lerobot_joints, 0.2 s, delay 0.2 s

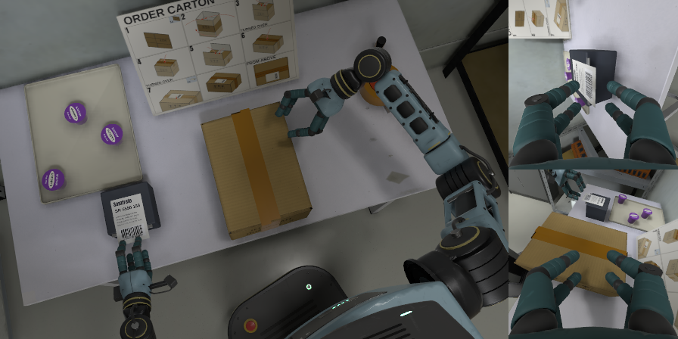R joints 17 38 -9 89 90 -85 7, 489 -213 225, 11 78 -61, 99 -4 13, 37, tips 18 -27 131, 19 26 131, -19 26 131, -19 -26 131. L joints -5 60 -46 107 -46 -22 98, 454 244 92, 82 -27 -50, -48 15 -87, 37, tips 18 26 131, 19 -27 131, -19 -26 131, -19 26 131. Torso joints 792. Base. Camera 207 61 1250, 22 -14 -97, -54 -84 0
{"right_j1.pos": 16.8, "right_j2.pos": 38.4, "right_j3.pos": -9.4, "right_j4.pos": 88.6, "right_j5.pos": 90.4, "right_j6.pos": -84.7, "right_j7.pos": 7.2, "right_grip.pos": 33, "right_thumb_x.pos": 18.5, "right_thumb_y.pos": -26.5, "right_thumb_z.pos": 131.1, "right_index_x.pos": 18.6, "right_index_y.pos": 26.3, "right_index_z.pos": 130.6, "right_middle_x.pos": -18.6, "right_middle_y.pos": 26.4, "right_middle_z.pos": 130.9, "right_ring_x.pos": -18.6, "right_ring_y.pos": -26.2, "right_ring_z.pos": 130.6, "left_j1.pos": -4.5, "left_j2.pos": 60.4, "left_j3.pos": -46.4, "left_j4.pos": 107.2, "left_j5.pos": -45.8, "left_j6.pos": -22.4, "left_j7.pos": 97.7, "left_grip.pos": 33, "left_thumb_x.pos": 18.5, "left_thumb_y.pos": 26.2, "left_thumb_z.pos": 130.9, "left_index_x.pos": 18.6, "left_index_y.pos": -26.6, "left_index_z.pos": 131.2, "left_middle_x.pos": -18.6, "left_middle_y.pos": -26.2, "left_middle_z.pos": 131.3, "left_ring_x.pos": -18.6, "left_ring_y.pos": 26.4, "left_ring_z.pos": 131.0, "t1.pos": 791.6, "forward.pos": 0.0, "left.pos": 0.0, "turn_left.pos": 0.0}

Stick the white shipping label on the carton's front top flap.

{"right_j1.pos": 11.3, "right_j2.pos": 28.7, "right_j3.pos": -11.2, "right_j4.pos": 89.7, "right_j5.pos": 85.1, "right_j6.pos": -69.5, "right_j7.pos": 19.1, "right_grip.pos": 33, "right_thumb_x.pos": 18.5, "right_thumb_y.pos": -26.6, "right_thumb_z.pos": 131.1, "right_index_x.pos": 18.6, "right_index_y.pos": 26.2, "right_index_z.pos": 130.7, "right_middle_x.pos": -18.6, "right_middle_y.pos": 26.2, "right_middle_z.pos": 130.9, "right_ring_x.pos": -18.6, "right_ring_y.pos": -26.3, "right_ring_z.pos": 130.5, "left_j1.pos": -4.5, "left_j2.pos": 60.4, "left_j3.pos": -46.4, "left_j4.pos": 107.2, "left_j5.pos": -45.8, "left_j6.pos": -22.4, "left_j7.pos": 97.7, "left_grip.pos": 33, "left_thumb_x.pos": 18.5, "left_thumb_y.pos": 26.3, "left_thumb_z.pos": 130.8, "left_index_x.pos": 18.6, "left_index_y.pos": -27.0, "left_index_z.pos": 131.1, "left_middle_x.pos": -18.6, "left_middle_y.pos": -27.0, "left_middle_z.pos": 130.5, "left_ring_x.pos": -18.6, "left_ring_y.pos": 26.7, "left_ring_z.pos": 130.6, "t1.pos": 791.7, "forward.pos": -0.2, "left.pos": 0.1, "turn_left.pos": 0.0}
